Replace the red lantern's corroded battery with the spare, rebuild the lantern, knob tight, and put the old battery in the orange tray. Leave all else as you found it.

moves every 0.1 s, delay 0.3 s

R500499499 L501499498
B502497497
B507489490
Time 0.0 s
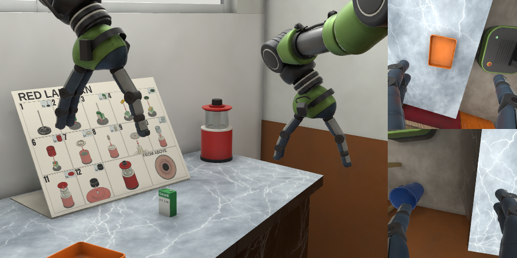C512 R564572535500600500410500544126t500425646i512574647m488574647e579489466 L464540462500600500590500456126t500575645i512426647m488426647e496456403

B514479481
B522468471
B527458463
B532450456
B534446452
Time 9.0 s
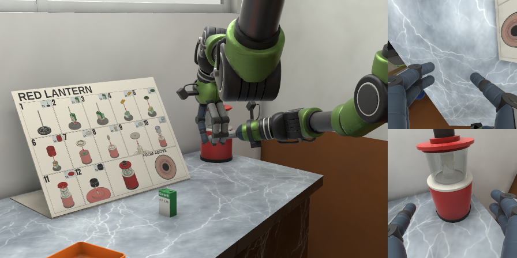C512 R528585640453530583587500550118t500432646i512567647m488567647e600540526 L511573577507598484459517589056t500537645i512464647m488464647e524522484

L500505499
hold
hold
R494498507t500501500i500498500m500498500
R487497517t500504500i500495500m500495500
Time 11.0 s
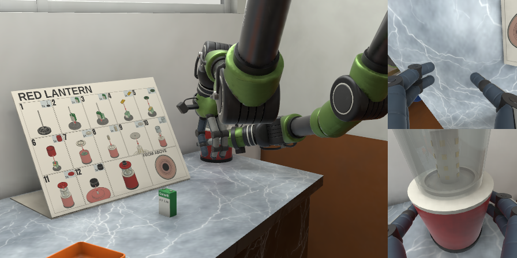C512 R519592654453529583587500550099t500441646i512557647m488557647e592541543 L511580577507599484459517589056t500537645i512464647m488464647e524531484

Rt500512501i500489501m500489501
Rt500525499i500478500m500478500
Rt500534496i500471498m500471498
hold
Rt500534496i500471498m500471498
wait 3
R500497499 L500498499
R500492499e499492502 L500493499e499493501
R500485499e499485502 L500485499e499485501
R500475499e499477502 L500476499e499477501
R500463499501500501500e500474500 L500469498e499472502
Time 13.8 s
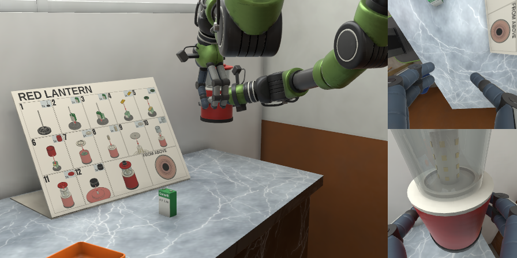C512 R519560654453530583587500550089t500447646i512553647m488553647e592511542 L511548577507599484459517589056t500537645i512464647m488464647e524501484

R500496498
hold
hold
hold
R499503488500499499500
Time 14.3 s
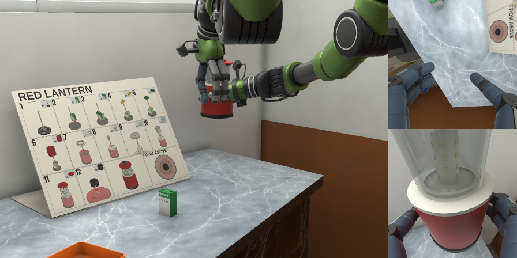C512 R519558654453530583587500550089t500447646i512553647m488553647e592506543 L511546577507598484459517589056t500537645i512464647m488464647e524497484

R498511478500497499500 L500498498
R497520463500495499500
R498524453500494500500
R501526445500494500500
R504526442500494500500
R510522441501494500500
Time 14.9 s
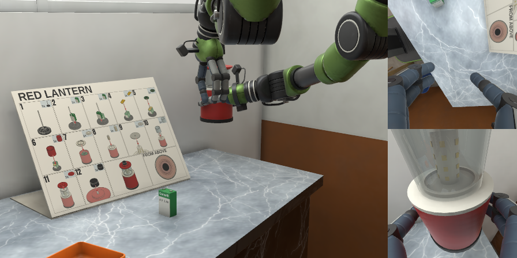C512 R518562649451530582586500552089t500447646i512553647m488553647e593508540 L511546577507598484459517589056t500537645i512464647m488464647e524497484

R515519441500494500500
R520514441500494500500
R523510441500495500500
R526504441501495500500
R526500440501495500500
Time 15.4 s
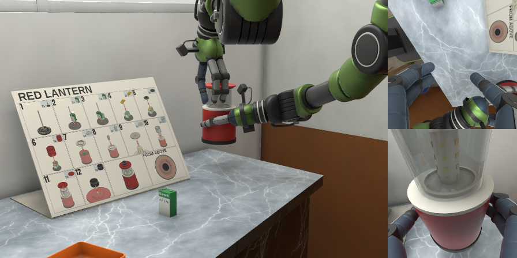C512 R520573627444531577581499559089t500447646i512553647m488553647e598514525 L511546577507598484459517589056t500537645i512464647m488464647e524497484

R525498440501495501500
R521498439500494501500
R512504440500493501500
R501510443501491500500 L500498499
R483517452501489500500 L499491503502500500500
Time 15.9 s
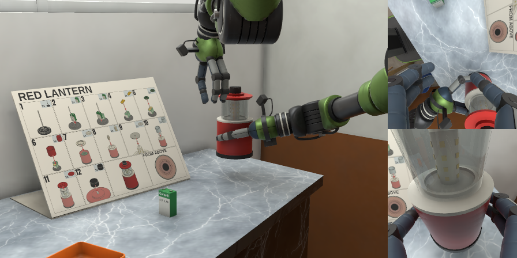C512 R530576603439531573576499564089t500447646i512553647m488553647e609518503 L511546577507598484459517589056t500537645i512464647m488464647e524497484

R466520463501487500500 L497485507503501500500
R453518474500486500500 L495485507502504500500
R447515481500487500500 L493491504501508500500
R454514486500489500500 L495502497499508500500
R466513490500492500500 L498509492498507499500
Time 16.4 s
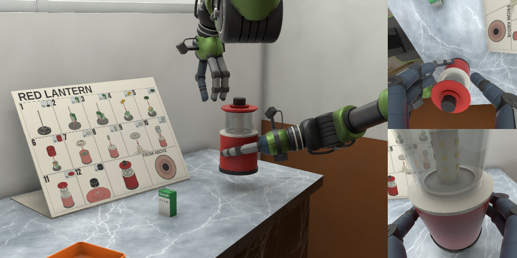C512 R528581582430531565568499574089t500447646i512553647m488553647e613518494 L511544578507599486459516590056t500537645i512464647m488464647e524496485

R481509493 L500510491
hold
L501501496500501500500
hold
hold
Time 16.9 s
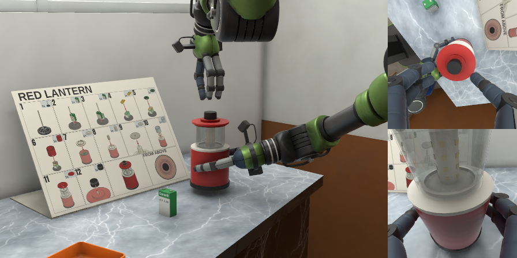C512 R511588576422531554557499582089t500447646i512553647m488553647e606518505 L509544578506599484467517593056t500537645i512464647m488464647e523496485

hold
R500502499 L500506499500501500500t500498500i500502500m500502500
R500507499 L500513499500502500500t500495500i500505500m500505500
R501509499 L499519499
R501508499 L499522500500503500500t500495500i500505500m500505500
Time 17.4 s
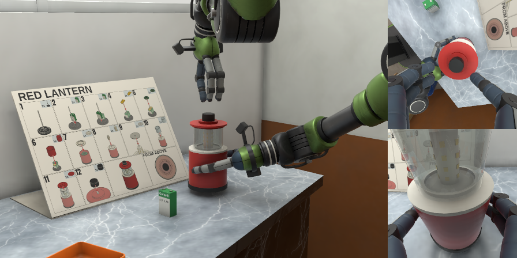C512 R511589576422531554556499583089t500447646i512553647m488553647e606518506 L510545577506598484468517593056t500537645i512464647m488464647e523496484

R500504499 L499522499i500502500m500502500
L500522499t500488497i500509498m500509498
L500520498t500496499i500503499m500503499
R501500498 L500518498t500490497i500509498m500509498
L500511499t500504501i500498501m500498501
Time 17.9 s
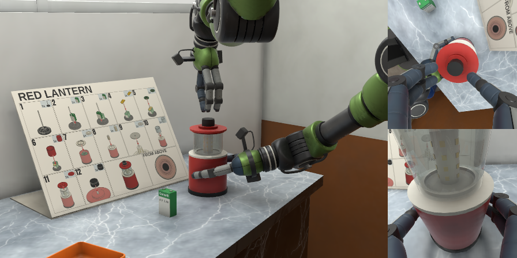C512 R511592576421530554556500583089t500447646i512553647m488553647e604518509 L509552578506598483471518594045t500531646i512470647m488470647e522496485

Lt500505502
Lt500507502
Lt500503501
hold
hold
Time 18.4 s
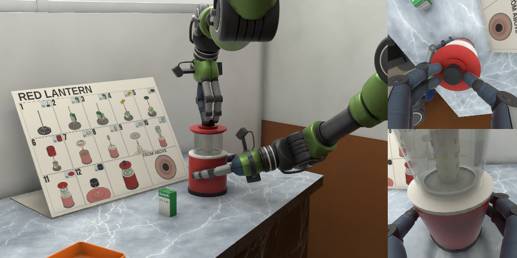C512 R511592576421531554556500583089t500447646i512553647m488553647e604518509 L509559578506598483471518594036t500527645i512474646m488474646e522496485

Lt500492500i500505500m500505500
Lt500490500
Lt500495500i500505500m500505500
Lt500500499i500505500m500505500
Lt500501499i500505500m500505500
Lt500495499i500501500m500501500
Lt500483495i500508497m500508497
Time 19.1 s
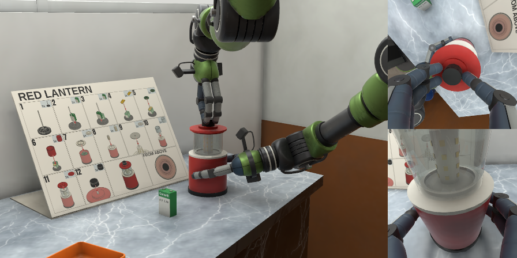C512 R511592576421531554556500583089t500447646i512553647m488553647e604518509 L509559578506598483471518594030t500523646i512477646m488477646e522496485

Lt500473489i500516493m500516493
Lt500472487i500520492m500520492
L500499498t500474488
Lt500476489i500517493m500518493
Lt500477490i500517494
Li500516494
Lt500478491m500517494
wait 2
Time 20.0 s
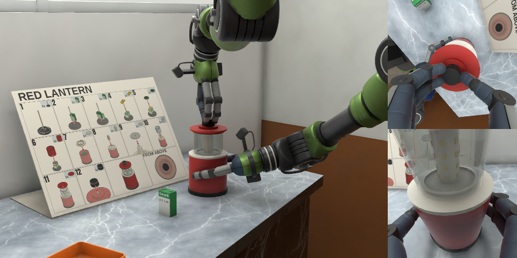C512 R511592576421531554556499583089t500447646i512553647m488553647e604518509 L509559578506598483471518594022t500520644i512481646m488481646e522496485

L500499498500492500500i500515494
L500499498500482500500t500479491m500516494
L499499498500469501500
L499499498500457501500
L499499497500444501500
L499499497500434500500
L499499497500427500500
L499499497500424501500
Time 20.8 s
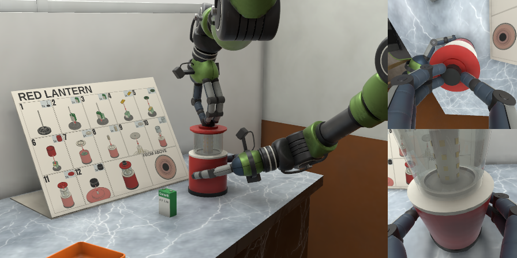C512 R511592576421531554556500583089t500447646i512553647m488553647e604518509 L509559578510598485447518583022t500520644i512482645m488481646e523495486

L500499497500423501500
L500499497500424501500
L501499497499424501500
L501499497499424501500
L501499497499424501500
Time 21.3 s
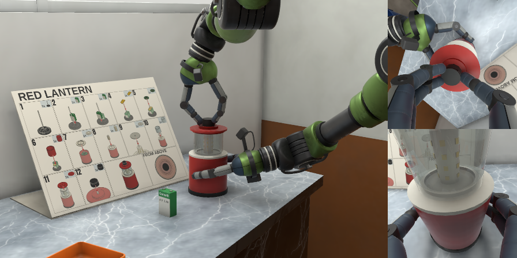C512 R511592576421531554556500583089t500447646i512553647m488553647e604518509 L509559577519598500402519502022t500520644i512482645m488481646e524490491

L501499497499424500500
L501499498499423500500
L501499498499423499500
L501499499499423499500
L501499499499424499500t500478491i500515495m500517494
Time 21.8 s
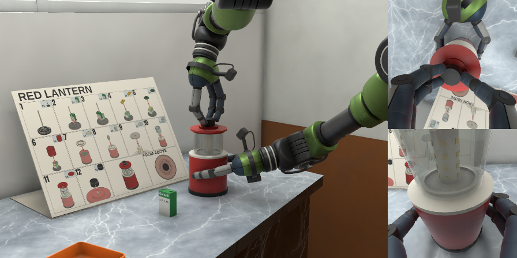C512 R511592576421531554556500583089t500447646i512553647m488553647e604518509 L510559577509598516450519416022t500520644i512482645m488481646e522481499

L501499499499424499500
L501499500500424499500
L501500500500423499500
L500499500500423499500
L500499500500423498500
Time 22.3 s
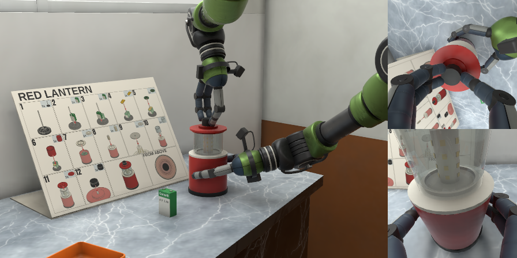C512 R511592576421531554556500583089t500447646i512553647m488553647e604518509 L510559577490598516549518415022t500520644i512482645m488481646e519478501

L499500500501423498500
L499500500501423499500
L499500500501423499500
L498500500501424500500t500479492i500514495
R500500499499500500500 L498500500501424500500
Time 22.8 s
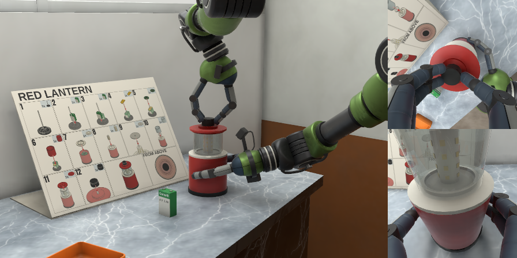C512 R511592576421531554556499583089t500447645i512553647m488553647e604518509 L510559578482598499598518501022t500520644i512482646m488481646e518487494

L498500499501424500500
L498500499502427500500
L499500499502447500500
L500500499502470500500
L500500499t500480492i500513495m500515494
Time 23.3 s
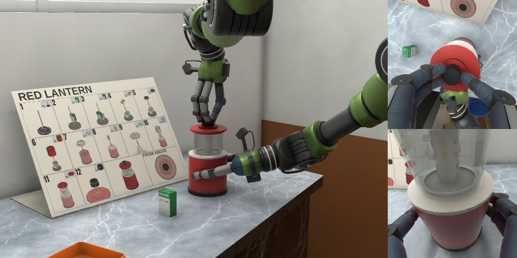C512 R511592576421531554556499583089t500447645i512553647m488553647e604518509 L510559578491598483547519586022t500520645i512482646m488481646e520494487

hold
hold
Lt500482493i500511496m500513495
Lt500491497i500506498m500507498
Lt500499500i500501500m500501500
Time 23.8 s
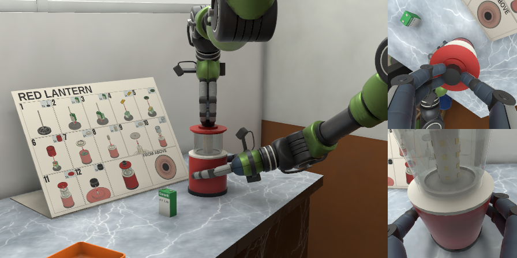C512 R511592576421531553556500583089t500447646i512553647m488553647e604518509 L509559578500599483503517598022t500520645i512482646m488481646e521496485

Lt500501500i500499500m500499500
Lt500502500i500498500m500498500
Lt500503500i500496500m500496500
Lt500503500
Li500497500
Li500498500
L500499499500513500500t500501500i500498500m500498500
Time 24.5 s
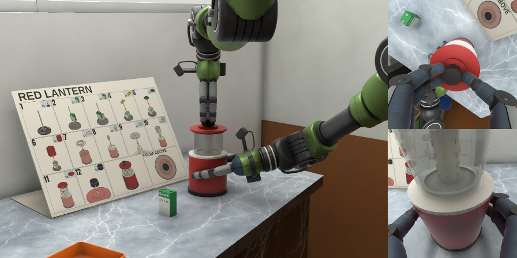C512 R511592576421531553556500583089t500447646i512553647m488553647e604518509 L509559578500599483503517598028t500524645i512479646m488478646e521496485

L501499498500535500500t500501500i500498500
L502499498500557500500t500501500
L502499498500569500500i500498501
L502499499501574500500
L501499498501576499500t500501500
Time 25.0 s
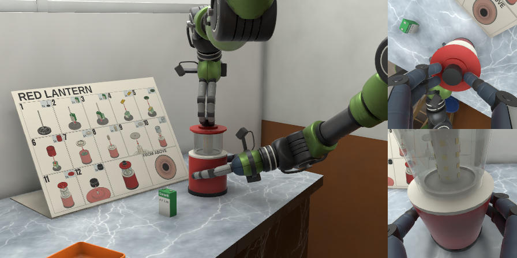C512 R511592576421531553556500583089t500447646i512553647m488553647e604518509 L510559578496598483523518596035t500526645i512475646m488474646e521496485

L501499498501576499500
L501498498500576499500
L501499497500576499500
L501498497500576499500
L501499497500576499500
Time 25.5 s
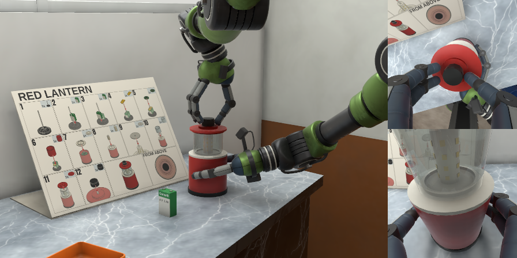C512 R511592576421531553556500583089t500447646i512553647m488553647e604518509 L510559577483598495594518530037t500527645i512473647m488474646e518491489

L500498497499576500500
L499499497499576500500
L499498497499576500500
L499498496499576500500
L499499497499576500500
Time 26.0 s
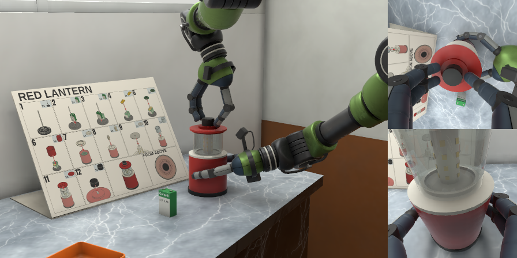C512 R511592576421531553556500583089t500447646i512553647m488553647e604518509 L510559577487598513571518432037t500527645i512473647m488474646e518482498

L499498498500576500500
L498499498500576500500
L498499498500576501500
Rt500535496i500472498 L498499498500576501500
L499499500500576502500
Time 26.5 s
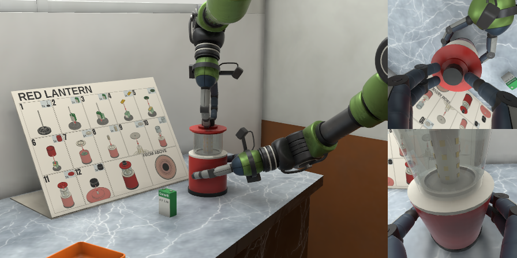C512 R511592576421531553556500583089t500447646i512553647m488553647e604518509 L509559577505598518475519405037t500527645i512473647m488474646e520478501

L499499500500576501500
L499499500500576501500
L499499500500576501500
L500499500501576501500
L500499500501576501500
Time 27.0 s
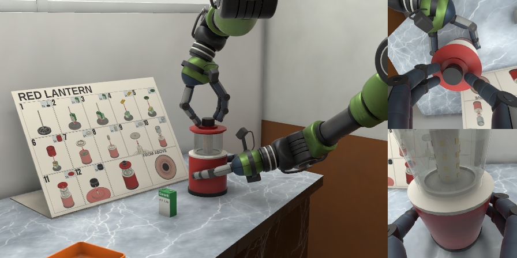C512 R511592576421531553556500583089t500447646i512553647m488553647e604518509 L509559578518598504405519476037t500527645i512473647m488474646e524486495

L501499500501575501500
L501499500501575501500
L500499501502563500500
L499499501502541500500
L499499500
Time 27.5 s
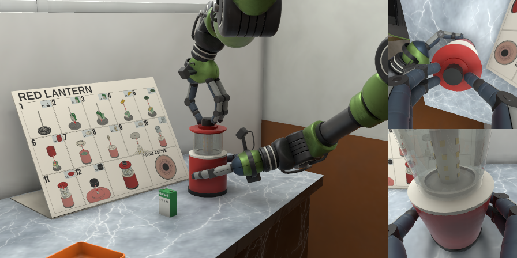C512 R511592576421531553556500583089t500447646i512553647m488553647e604518509 L510559578512598486433519571037t500527645i512473647m488474646e524494487

hold
hold
hold
Lt500497501i500505500m500503501
Lt500496501m500504501
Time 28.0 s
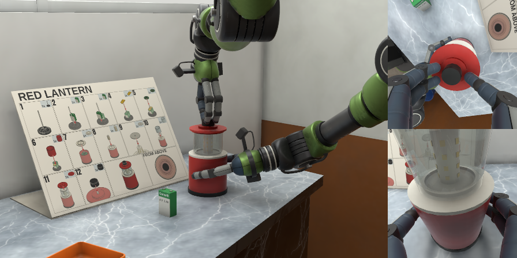C512 R511592576421531553556500583089t500447646i512553647m488553647e604518509 L509559578505599484472517594037t500527645i512473647m488474646e522496485

Lt500495500i500506500m500504500
Lt500494500i500506500m500506500
Lt500495499i500503499m500504499
Lt500488496i500509497m500509497
L500499499500496500500t500481492i500514495m500514495
L499499498500476500500i500514495
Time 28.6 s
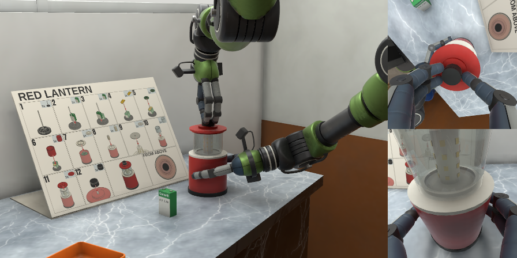C512 R511592576421531553556500583089t500447646i512553647m488553647e604518509 L509559578505598484472517594027t500523646i512479647m488478647e522496485

L499499497500453500500t500482493m500514496
L498499497500435500500
L498499497500427500500m500513496
L499499497500425501500t500483494
L499499496500424501500
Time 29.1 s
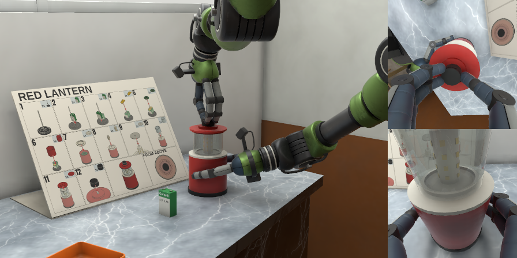C512 R511592576421531553556500583089t500447646i512553647m488553647e604518509 L509559578508598484460518590023t500520645i512481646m488481646e523496485

L500499496499424501500
L500499496499423501500t500484494i500512496m500512496
L501499497499423501500
L501499497499423501500
L501499497499424500500t500485494
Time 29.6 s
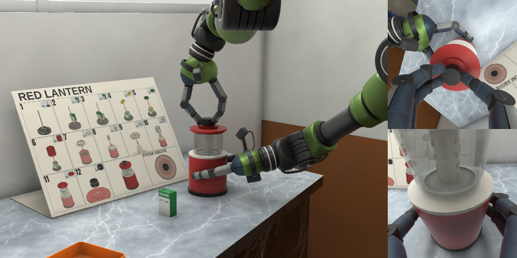C512 R511592576421531553556500583089t500447646i512553647m488553647e604518509 L509559577518598498403518515023t500520645i512481646m488481646e524491491

L501499497499424500500
L502499497499424499500
L502499498499423499500
L502499498499423499500t500483494i500513496m500513496
L502499499499423499500
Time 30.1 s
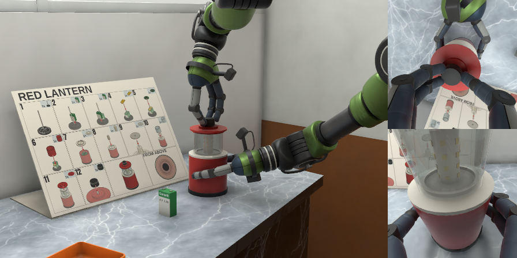C512 R511592576421531553556500583089t500447646i512553647m488553647e604518509 L509559577509598516449518416023t500520645i512481646m488481646e522481499

L501499499500424499500t500482493m500513495
L501499500500424499500
L501499500500424499500
L501499500500423498500t500483494
L500500500501423498500
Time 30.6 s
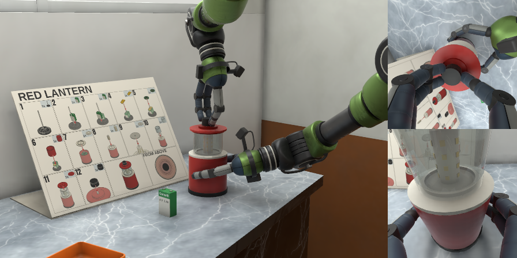C512 R511592576421531553556500583089t500447646i512553647m488553647e604518509 L510559577490598516548518414023t500521645i512481646m488481646e519478501

L500500500501423499500
L500500501501423499500
L499500501501423499500
L499500500501423499500
L499500500501423499500
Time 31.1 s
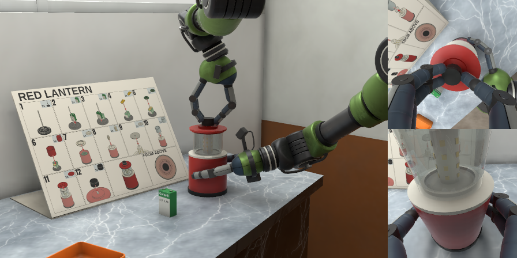C512 R511592576421531553556500583089t500447646i512553647m488553647e604518509 L510559577482598499598518501022t500521645i512482646m488481646e518487493

L498500500501424500500
L498500500502428500500
L499500500502447501500
hold
hold
